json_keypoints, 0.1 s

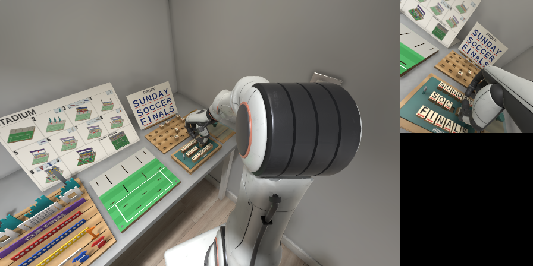R 551 -81 34, -1 1 -100, 93 37 -1, 3, tips 25 49 154, 25 83 156, 9 64 89, -14 60 80, -31 59 73. Camera 17 124 637, 66 -27 -70, -38 -92 0
{"arm": {"points": [552.3, -81.8, 153.5, 540.6, -85.3, 33.6, 561.9, -77.0, 33.5], "thumb": [24.5, 49.4, 154.4], "index": [25.5, 82.9, 156.4], "middle": [9.3, 64.3, 89.0], "ring": [-14.1, 60.4, 80.0], "little": [-30.9, 59.3, 72.7]}}

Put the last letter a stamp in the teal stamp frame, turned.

{"arm": {"points": [552.8, -81.7, 151.3, 542.5, -84.8, 31.3, 561.1, -77.5, 31.2], "thumb": [24.5, 52.9, 152.9], "index": [26.0, 79.9, 154.9], "middle": [9.3, 64.4, 88.9], "ring": [-14.3, 60.8, 79.8], "little": [-29.8, 58.7, 73.2]}}
